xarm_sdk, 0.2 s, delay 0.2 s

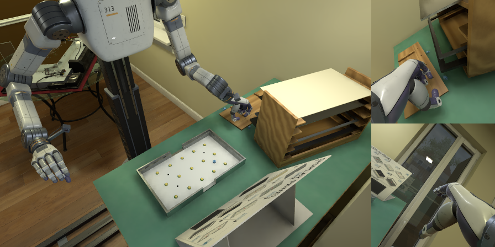R 418 -420 172, 82 7 -57, 57 5 82, 96, tips 15 -12 123, 21 106 124, 4 106 125, -13 107 122, -28 104 102. L 501 306 46, 24 -3 -97, -14 -99 0, 16, tips 17 -25 106, 17 -69 108, 7 -44 74, -10 -40 66, -21 -39 60. Base. Camera 993 -364 763, -60 43 -68, 62 79 -5
right.set_servo_cartesian([417.7, -419.8, 171.9, 124.9, 0.1, 94.9])
right.set_gripper_position(850)
right.move_thumb(15.0, -12.1, 123.1)
right.move_index(21.1, 105.7, 124.2)
right.move_middle(4.0, 106.4, 125.3)
right.move_ring(-12.5, 106.7, 121.6)
right.move_little(-28.1, 104.4, 102.2)
left.set_servo_cartesian([500.5, 305.6, 45.8, -179.7, -13.7, -8.1])
left.set_gripper_position(145)
left.move_thumb(17.4, -24.9, 106.1)
left.move_index(17.2, -68.8, 108.0)
left.move_middle(6.6, -43.7, 73.9)
left.move_ring(-10.0, -40.2, 65.8)
left.move_little(-21.5, -39.2, 59.7)
base.move(0.0, 0.0, 0.0)

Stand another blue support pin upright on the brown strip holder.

right.set_servo_cartesian([417.9, -420.0, 171.7, 124.9, 0.1, 94.9])
right.move_thumb(14.9, -12.0, 123.1)
right.move_ring(-12.6, 106.7, 121.6)
right.move_little(-28.1, 104.3, 102.2)
left.set_servo_cartesian([531.1, 322.8, 20.6, -179.9, -13.7, -6.5])
left.set_gripper_position(142)
left.move_index(16.6, -69.0, 107.9)
left.move_middle(6.6, -43.7, 74.0)
left.move_ring(-10.0, -40.2, 65.7)
left.move_little(-20.7, -39.2, 59.1)
base.move(0.0, 0.1, 0.0)
